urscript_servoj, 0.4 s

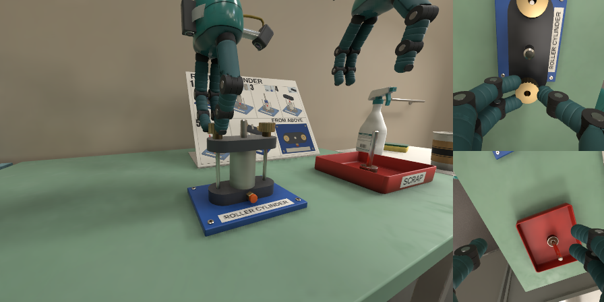R joints 124 75 -75 98 111 -100 49, 495 -228 210, 1 1 -100, 100 7 1, 90, tips 0 -54 145, 12 53 147, -12 53 146. L joints 123 47 -75 106 -74 91 -69, 424 21 130, -1 1 -100, -91 -41 0, 14, tips 0 17 145, 12 -16 146, -12 -13 146. Torso joints 409. Base. Head 1 13. Camera 192 3 140, 97 2 -22, 2 -100 0
servoj([2.1703, 1.3106, -1.3171, 1.7161, 1.9307, -1.7478, 0.8602]) # right
rq_move(73) # right
set_thumb([0.000, -0.054, 0.145]) # right
set_index([0.012, 0.053, 0.147]) # right
set_middle([-0.012, 0.053, 0.146]) # right
servoj([2.1392, 0.8184, -1.3080, 1.8540, -1.2919, 1.5941, -1.2093]) # left
rq_move(226) # left
set_thumb([0.000, 0.017, 0.145]) # left
set_index([0.012, -0.016, 0.146]) # left
set_middle([-0.012, -0.013, 0.146]) # left
set_torso([0.409])
set_base([0.000, 0.000, 0.0000])
set_head([0.0241, 0.2234])

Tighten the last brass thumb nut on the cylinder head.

servoj([2.1663, 1.3107, -1.3186, 1.7154, 1.9296, -1.7450, 0.8575]) # right
rq_move(72) # right
set_thumb([0.000, -0.055, 0.145]) # right
set_index([0.012, 0.052, 0.146]) # right
set_middle([-0.012, 0.052, 0.146]) # right
servoj([2.0714, 0.7987, -1.2242, 1.8503, -1.3420, 1.6559, -2.1610]) # left
rq_move(254) # left
set_thumb([0.000, -0.001, 0.138]) # left
set_index([0.012, -0.003, 0.141]) # left
set_middle([-0.012, -0.003, 0.142]) # left
set_base([0.000, 0.000, -0.0002])
